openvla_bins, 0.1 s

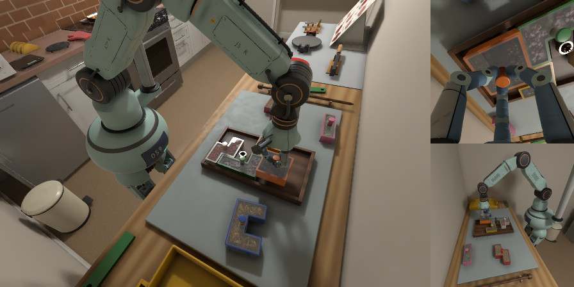R 181 49 598, 9 67 73, -13 -72 68, 11, tips 0 -13 146, 12 7 147, -12 7 146. Base. Camera 609, -10 -67 -74

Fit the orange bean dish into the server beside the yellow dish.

128 129 129 129 128 128 13 128 128 128 128 128 128 128 128 128 128 128 128
